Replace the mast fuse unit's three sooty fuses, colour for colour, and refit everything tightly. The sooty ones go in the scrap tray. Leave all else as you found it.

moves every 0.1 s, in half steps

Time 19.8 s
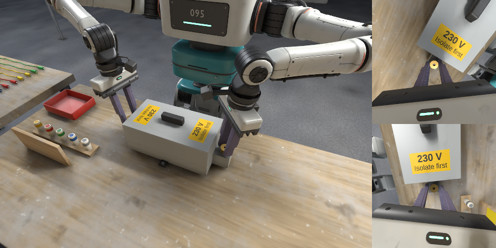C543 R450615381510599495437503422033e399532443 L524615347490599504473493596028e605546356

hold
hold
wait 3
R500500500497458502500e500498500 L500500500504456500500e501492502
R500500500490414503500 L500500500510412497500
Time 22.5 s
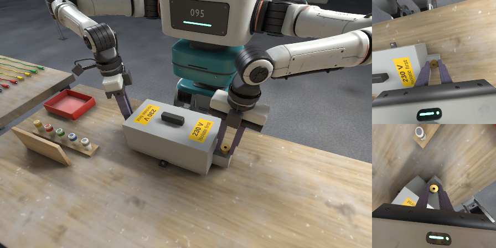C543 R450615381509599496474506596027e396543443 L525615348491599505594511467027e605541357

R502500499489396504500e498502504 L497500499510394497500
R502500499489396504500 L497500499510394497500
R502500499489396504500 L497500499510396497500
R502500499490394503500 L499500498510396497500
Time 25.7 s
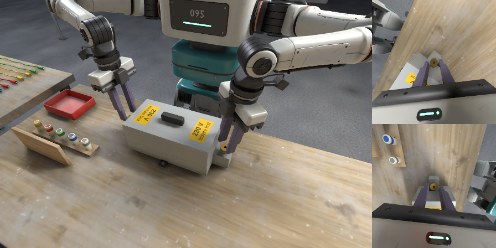C543 R449611382510599496563497578034e397538444 L525611347490599505528507404034e606541357

R500500500510604494500 L500500500490604503500
R500500500509604495500 L500500500489604504500
R500500500511604496500 L500500500490604506500e503504501
R502500499511604496500 L500500500491604505500
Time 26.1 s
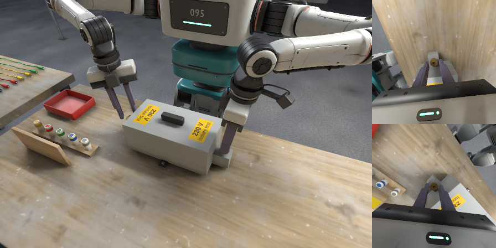C543 R449611381510599496599490510034e397536444 L525611347490599504452499413034e606542357

R500500500510606494500e504482502 L500500500491604505500
R498500501509606495500 L500500500489604504500
R500498500510604497500 L500498500489604504500e500500500
R500500500511604496500 L500500500490604503500
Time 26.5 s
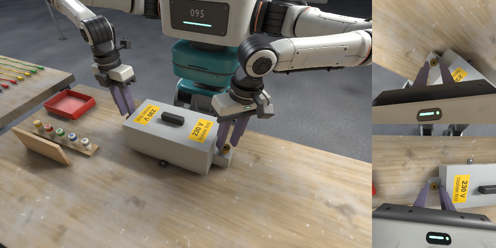C543 R449611382510599496576490436034e398532444 L525611347490599504404492473034e606543357

R500502500510604494500 L500500500491606505500
R500500500510604494500 L500500500490606506500
R500498500511604496500 L500500500490604506500e503502501
R500500500511604496500 L500500500489604504500
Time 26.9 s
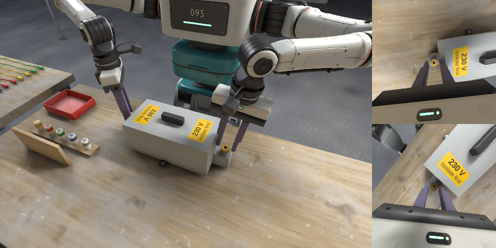C543 R449611382510599496508495400034e399530444 L525611347490599505414489550034e606544357

R500500500510604494500 L500500500489604504500
R500500500510604494500e507482500 L500500500490604503500
R500502500510598497500 L500502500490596503500e500498500
R502516499506562499500 L498516501495560503500
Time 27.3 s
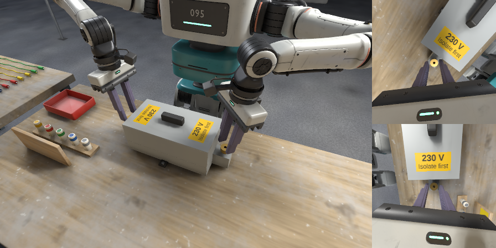C543 R449611382510599495439502421034e400526444 L525611347490599504469493595034e606545357

R503528498 L497528502498522501500
R503522498502502499500 L497522502
hold
hold
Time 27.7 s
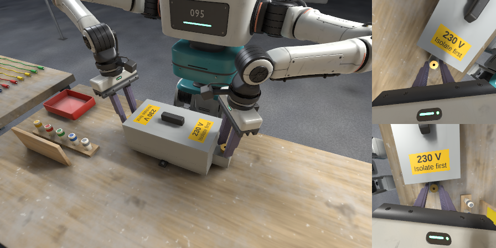C543 R450615381510599496436503423034e400528443 L524615348490599505473493596034e605546356

R500498500500500500488 L502500499500500500489
hold
R500500500 L500500500
hold
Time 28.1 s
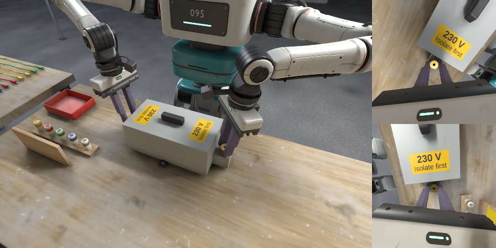C543 R450615381510599496436503423027e400528443 L524615347490599505473493596028e605546356

hold
hold
R500500500494456501500 L500500500503456498500
R500500500490412503500 L500500500508412498500
R500500500489396504500 L500498500511396496500
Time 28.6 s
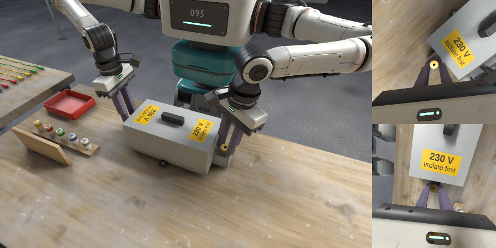C543 R450615381511599496464500407027e399530443 L524615347490599503444492582028e605546356

R500500500490396506500 L500500500514396496500
R500500500487396505500e497508502 L498500501512396497500e501492502
R500500500487396505500 L498500501511396498500
R500500500487396505500 L498500501510396497500
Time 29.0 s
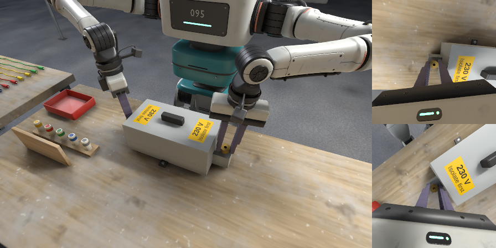C543 R450615381509600497549492413027e399532442 L525615347490599504401490508028e605545356

R499500498488394503500 L498500501511394496500
R499500498488394503500 L498500501511394496500
R499500498488396503500e496508505 L498500501510396497500e500492500
R499500498488396503500 L498500501510396497500
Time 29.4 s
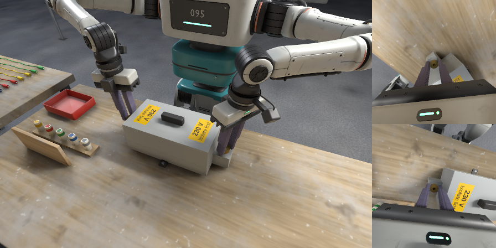C543 R450615382509600496596490475028e398535443 L525615347491599504425496434027e605544356

R501500497488396503500 L498498501510396497500
R501500497489396504500 L498498501510396497500
R501500497489396504500 L498498501511396496500e500494500
R502500499489394504500 L498500501511396496500
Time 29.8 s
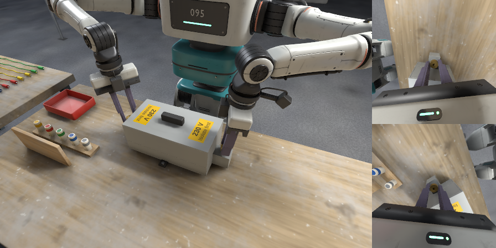C543 R449615382509599496585494552027e397537443 L525615347491599504493504400027e605544356

R502500499489394504500 L497500499511394496500
R502500499490396503500 L497500499511394496500e500496500
R502500499490396503500 L497500499512396497500
R502500499489394504500e500504500 L498500501510396497500
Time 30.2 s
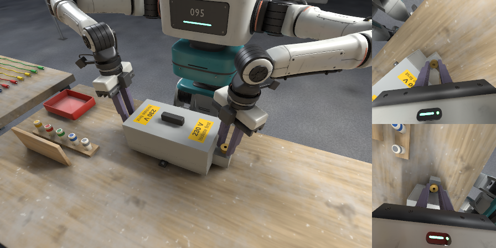C543 R449615381510599496523502597027e397540443 L525615347491599505566510426027e605543356

R502500499489394504500 L498500501510396497500e504494502
R502500499489396504500 L498500501510396497500
R502500499487396505500 L498500501510396497500
R502500499487394505500 L498500501510396497500e501492502
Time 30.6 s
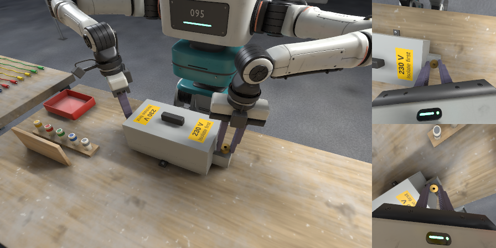C543 R449615381509600496447508584027e397541443 L525615348491599504599510495027e605542357

R502500499488394503500 L497498499510394497500
R502500499489396502500e498504504 L497498499511394496500
R502500499489396502500 L497498499510396497500
R502500499489396504500 L499498498510396497500
